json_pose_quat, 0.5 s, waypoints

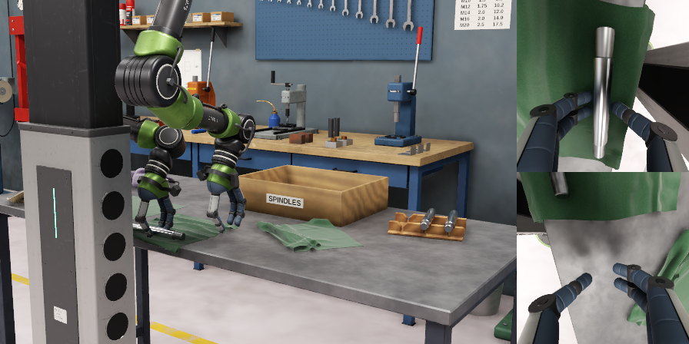R 168 -206 60, 17 0 -99, 99 0 17, 29, tips 0 -24 145, 12 22 147, -12 23 147. L 124 0 16, 3 0 -100, -100 -1 -3, 27, tips 0 21 144, 12 -23 146, -12 -23 146. Base. Camera -1028 -1197 458, 79 59 -17, 60 -80 0
{"right": {"position": [0.168, -0.206, 0.060], "rotation": [0.058, 0.706, 0.703, 0.062], "gripper": 0.029, "thumb": [0.000, -0.024, 0.145], "index": [0.012, 0.022, 0.147], "middle": [-0.012, 0.023, 0.147]}, "left": {"position": [0.124, 0.000, 0.016], "rotation": [0.013, -0.710, 0.704, -0.012], "gripper": 0.027, "thumb": [0.000, 0.021, 0.144], "index": [0.012, -0.023, 0.146], "middle": [-0.012, -0.023, 0.146]}, "base": [0.000, 0.000, 0.000]}

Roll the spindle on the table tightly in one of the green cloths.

{"right": {"index": [0.012, 0.023, 0.147]}, "left": {"position": [0.124, 0.001, 0.016], "gripper": 0.037, "thumb": [0.000, 0.030, 0.146], "index": [0.012, -0.024, 0.147], "middle": [-0.012, -0.025, 0.147]}}
